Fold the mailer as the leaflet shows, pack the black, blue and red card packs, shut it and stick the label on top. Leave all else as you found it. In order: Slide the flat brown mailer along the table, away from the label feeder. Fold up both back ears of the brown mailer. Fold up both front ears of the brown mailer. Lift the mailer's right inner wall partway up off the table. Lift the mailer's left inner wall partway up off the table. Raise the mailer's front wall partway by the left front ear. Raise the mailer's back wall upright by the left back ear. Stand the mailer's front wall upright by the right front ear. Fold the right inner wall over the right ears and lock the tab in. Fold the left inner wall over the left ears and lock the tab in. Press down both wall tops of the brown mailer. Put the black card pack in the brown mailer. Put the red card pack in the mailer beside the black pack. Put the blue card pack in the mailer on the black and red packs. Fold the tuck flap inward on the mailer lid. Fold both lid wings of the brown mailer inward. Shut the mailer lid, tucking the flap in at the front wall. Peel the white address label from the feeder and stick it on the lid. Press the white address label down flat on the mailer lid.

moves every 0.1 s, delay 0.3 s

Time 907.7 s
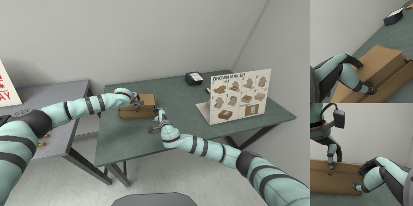C545 R494625347445564553533457584028t512519604i518559605m504560606e580609277 L470624367517598510502510401058t513494604i518428605m504420605e405571294 E498539

R500498499 L500501499494499500500t500509500i500492500m499500501
Li500492500
L500501498499500500500
Lm499499501
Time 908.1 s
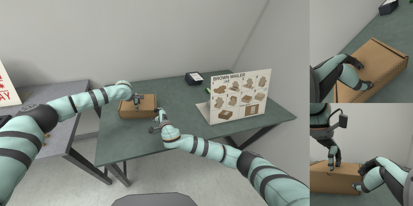C545 R494625347445564554533457584028t512519604i518559605m504560606e580609276 L470627366517598489502488401045t513487605i518432605m504426604e410568296 E498539

hold
hold
hold
R500499500 Lm499498502
